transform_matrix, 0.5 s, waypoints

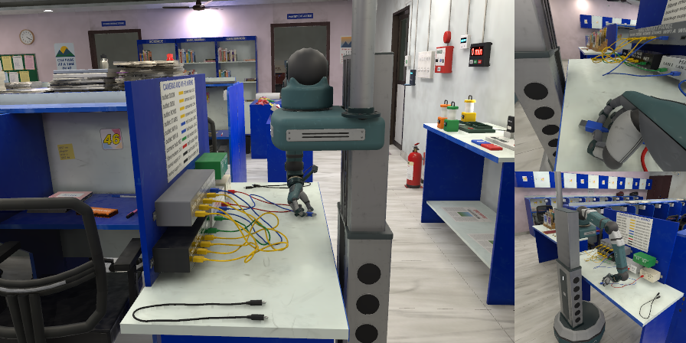R 47 -310 -3, -51 37 -78, 58 81 0, 3, tips 18 33 106, 21 58 108, 7 43 69. Base. Camera 97 1180 546, 9 -97 -24, -100 -8 -3
matrix: -0.629 0.584 -0.513 0.047 0.455 0.812 0.366 -0.310 0.630 -0.004 -0.776 -0.003; gripper: 0.003; thumb: 0.018 0.033 0.106; index: 0.021 0.058 0.108; middle: 0.007 0.043 0.069
base: 0.000 0.000 0.000

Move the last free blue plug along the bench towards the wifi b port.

matrix: -0.629 0.584 -0.513 0.047 0.456 0.811 0.366 -0.310 0.630 -0.004 -0.776 0.033; gripper: 0.000; thumb: 0.018 0.040 0.103; index: 0.020 0.050 0.104; middle: 0.007 0.044 0.064
